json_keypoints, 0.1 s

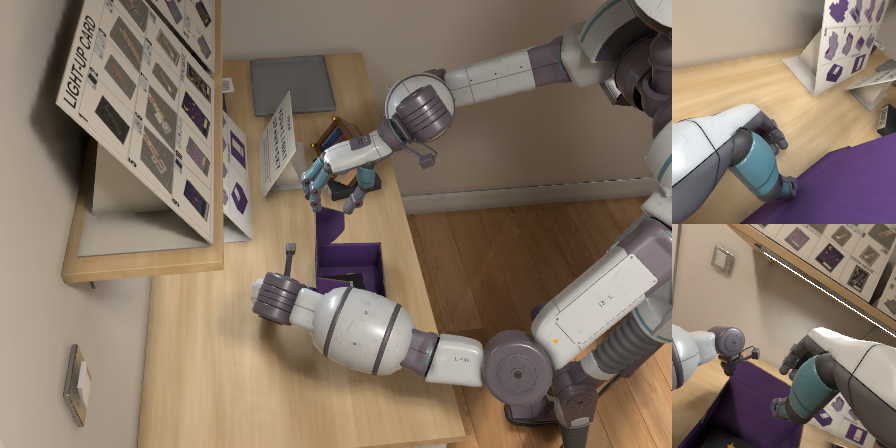R 696 30 1115, 27 7 -96, 96 1 27, 44, tips 22 26 153, 30 91 155, 6 90 154. L 776 40 856, -58 -46 -67, -81 38 44, 51, tips 21 -23 153, 29 -94 154, 6 -94 155. Base. Camera 775 1030 2063, -6 -70 -71, -100 8 1
{"right": {"points": [663.3, 20.8, 1230.4, 664.8, 29.4, 1106.6, 726.2, 29.9, 1123.8], "thumb": [21.6, 26.3, 153.3], "index": [29.7, 90.6, 154.8], "middle": [5.5, 90.4, 154.5]}, "left": {"points": [845.1, 96.1, 936.3, 746.9, 53.9, 871.1, 804.7, 26.8, 840.2], "thumb": [21.4, -22.7, 153.1], "index": [29.4, -94.2, 154.5], "middle": [5.6, -94.0, 154.7]}, "base": [0.0, 0.0, 0.000]}

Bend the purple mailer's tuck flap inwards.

{"right": {"points": [670.2, 20.5, 1224.9, 670.4, 28.9, 1101.4, 729.8, 29.5, 1116.8], "thumb": [21.6, 28.3, 153.2], "index": [29.7, 87.6, 154.8], "middle": [5.5, 88.4, 154.5]}, "left": {"points": [845.0, 95.9, 936.1, 746.1, 54.1, 871.3, 805.3, 26.3, 839.6], "thumb": [21.4, -20.7, 153.1], "index": [29.4, -94.4, 154.5], "middle": [5.4, -94.5, 155.0]}, "base": [0.0, -0.1, 0.000]}
